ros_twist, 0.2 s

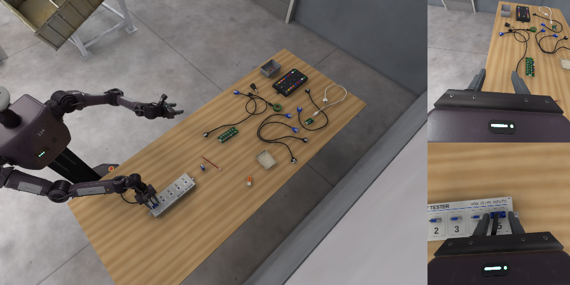R 661 80 70, 47 -14 -87, -30 -95 -1, 43. L 507 593 290, 20 76 -61, 97 -25 0, 58. Base. Camera 1173 -44 1505, -26 40 -88, 85 52 -2

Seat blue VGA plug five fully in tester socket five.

right_twist: {linear: {x: -0.044, y: 0.012, z: 0.035}, angular: {x: 0.00, y: 0.00, z: 0.00}}
right_gripper: {position: 0.043}
left_twist: {linear: {x: 0.002, y: 0.002, z: -0.002}, angular: {x: 0.00, y: 0.00, z: 0.00}}
left_gripper: {position: 0.058}
cmd_vel: {linear: {x: 0.000, y: 0.000}, angular: {z: 0.00}}
